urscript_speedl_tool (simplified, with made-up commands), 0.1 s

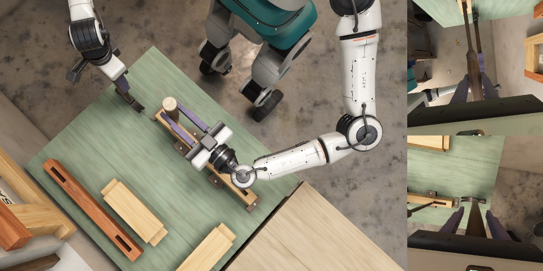R -250 935 366, 0 100 0, -73 0 68, 66. L -84 875 255, -72 7 69, -69 0 -72, 34. Base. Camera 1144, 0 98 21, 100 0 0

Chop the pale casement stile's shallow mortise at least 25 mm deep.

right: speedl(in_tool([-0.003, 0.007, -0.004, 0.04, -0.08, 0.04]), a=5)
right: rq_move(202)
left: speedl(in_tool([0.000, 0.000, 0.000, 0.00, 0.00, 0.00]), a=5)
left: rq_move(207)
set_base([0.000, 0.000, 0.00])
